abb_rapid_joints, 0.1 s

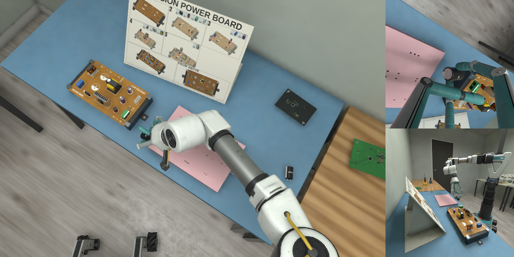R joints 78 71 -97 100 -83 48 145, 534 -253 73, 25 37 -89, 49 75 45, 49, tips 0 54 154, 17 9 200, -17 9 200. Torso joints 352. Base. Camera 235 -358 983, 34 -4 -94, -3 -100 3
MoveAbsJ [78.1,71.0,-96.9,99.5,-83.2,47.5,145.5], vmax, fine, tool0;
g_MoveTo 48.6;
Set_thumb [0.0,53.6,153.9];
Set_index [17.0,9.4,200.0];
Set_middle [-16.7,9.2,199.6];
Set_torso [351.8];
Set_base [0.0,0.0,0.0];

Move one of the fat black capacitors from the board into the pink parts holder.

MoveAbsJ [87.2,61.2,-99.2,92.3,-91.4,73.8,143.1], vmax, fine, tool0;
g_MoveTo 33.7;
Set_thumb [0.0,53.7,153.8];
Set_index [10.5,8.5,198.2];
Set_middle [-10.6,8.3,197.9];
Set_base [-0.1,0.0,0.0];
